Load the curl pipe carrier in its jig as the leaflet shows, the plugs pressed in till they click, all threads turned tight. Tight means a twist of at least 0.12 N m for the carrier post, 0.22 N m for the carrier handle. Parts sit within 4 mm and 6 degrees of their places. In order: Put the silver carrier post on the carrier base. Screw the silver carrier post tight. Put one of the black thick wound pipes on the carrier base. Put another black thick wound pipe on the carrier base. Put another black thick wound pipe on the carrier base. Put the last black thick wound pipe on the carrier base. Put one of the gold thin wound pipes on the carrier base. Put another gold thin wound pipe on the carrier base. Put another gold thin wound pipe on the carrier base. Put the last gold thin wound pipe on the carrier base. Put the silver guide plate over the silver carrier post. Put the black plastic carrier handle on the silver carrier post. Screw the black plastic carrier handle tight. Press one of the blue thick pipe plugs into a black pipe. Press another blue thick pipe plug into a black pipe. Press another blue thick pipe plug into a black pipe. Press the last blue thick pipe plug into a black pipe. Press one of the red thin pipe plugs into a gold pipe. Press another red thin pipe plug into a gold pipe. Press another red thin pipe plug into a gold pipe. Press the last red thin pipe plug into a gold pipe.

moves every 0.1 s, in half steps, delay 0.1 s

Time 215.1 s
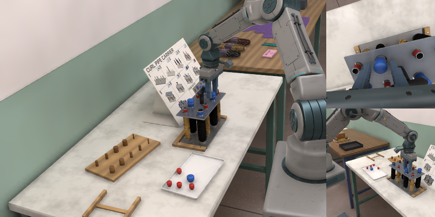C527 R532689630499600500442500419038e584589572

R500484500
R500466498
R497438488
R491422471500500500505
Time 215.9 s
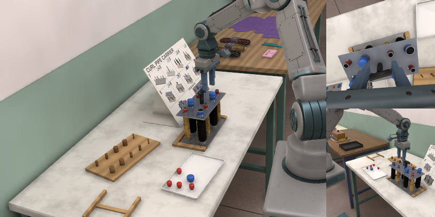C527 R526675612499600501441500419043e584575559

R462550389e473480473
R462552389e469486476
R462550391e464490478
R464550391e458494481
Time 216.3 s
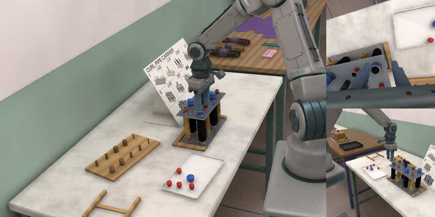C527 R518686588500600501441500419043e577571553

R462550391e454496481
R462550391e446500482
R462552389e440504481
R464552391e434508478
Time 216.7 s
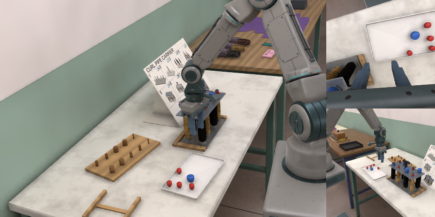C527 R510697564499600500441500419043e566571549

R466554397e430514478
R468556408e426520479
R476556431
R483552454
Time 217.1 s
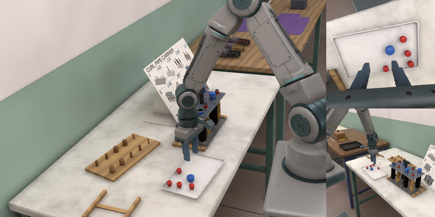C527 R504707546500600500441500419043e554573545

R493542475
R497528490
R500512498
R500502500
